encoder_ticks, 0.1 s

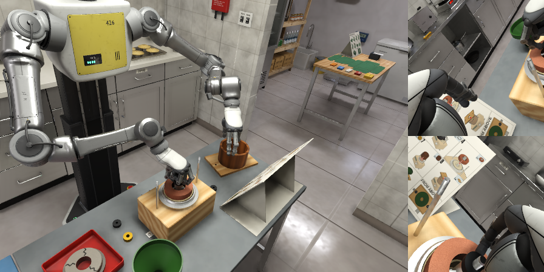R joints 39 27 -66 105 11 -71 61, 601 -3 186, 5 1 -100, 94 34 6, 17, tips 16 28 122, 18 73 123, 7 48 68, -11 46 60. L joints 30 53 -38 115 49 -63 19, 618 239 264, 0 0 -100, -82 57 0, 104, tips 9 10 133, 26 -113 135, 7 -113 135, -11 -43 72. Torso joints 889. Base. Camera 1096 -489 865, -53 64 -56, 72 68 10
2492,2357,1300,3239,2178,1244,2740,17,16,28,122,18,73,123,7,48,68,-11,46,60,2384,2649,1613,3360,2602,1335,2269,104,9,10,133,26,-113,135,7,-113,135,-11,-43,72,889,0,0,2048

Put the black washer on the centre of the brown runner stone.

2491,2357,1300,3239,2178,1245,2740,18,16,27,122,18,74,122,7,48,68,-11,47,60,2384,2650,1613,3361,2602,1334,2269,104,8,11,133,26,-113,135,7,-113,135,-11,-43,72,889,0,0,2048
